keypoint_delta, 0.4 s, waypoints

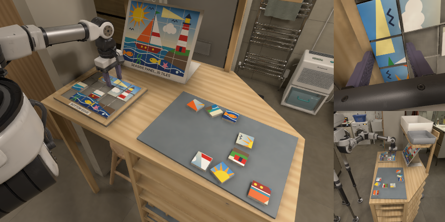R -229 514 726, 1 100 1, -53 1 -85, 54. Base. Camera 539, 0 69 72, 100 1 0

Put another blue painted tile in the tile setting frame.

R520475490501500500499500500 B500500500
